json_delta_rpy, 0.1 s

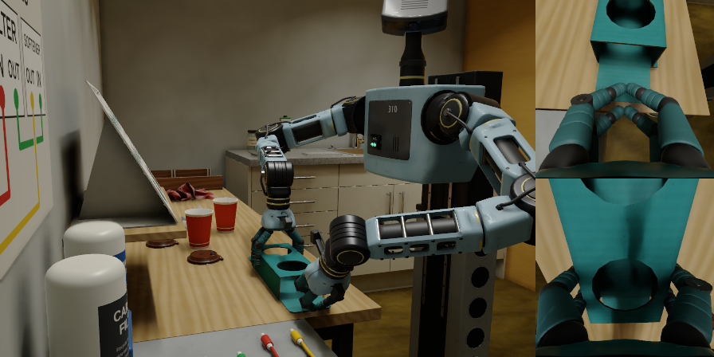R 388 -59 38, 0 0 -100, 100 -2 0, 99, tips 18 -56 131, 19 59 131, -19 59 131, -19 -57 131. L 392 194 34, -1 -67 -74, -100 -4 5, 0, tips 18 8 130, 19 -5 129, -19 -7 129, -19 6 129. Base. Camera 751 1012 415, -30 -94 -15, -95 30 1

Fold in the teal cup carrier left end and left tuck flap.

{"right": {"position": {"x": 0.1, "y": -0.3, "z": 3.0}, "grip": 0.75}, "left": {"position": {"x": 0.1, "y": -2.5, "z": -0.4}, "grip": 0.04}}
